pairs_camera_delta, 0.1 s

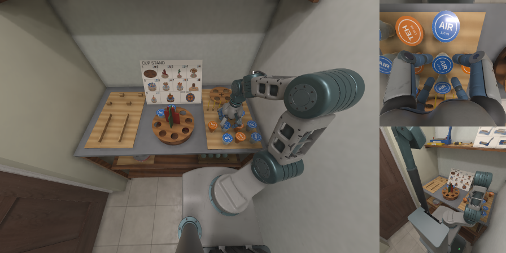R 226 -28 764, 0 54 84, -72 -58 37, 68, tips 0 -44 157, 43 0 158, 0 43 158, -43 0 158. Base. Camera 732, 0 -55 -84

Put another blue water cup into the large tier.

position x=+0 y=+11 z=+17 grip=+7 thumb thumb_x=+0 thumb_y=-3 thumb_z=+0 index index_x=+4 index_y=+0 index_z=+0 middle middle_x=+0 middle_y=+4 middle_z=+0 ring ring_x=-4 ring_y=+0 ring_z=+0 | base forward=+0 left=+0 turn_left=+0.0
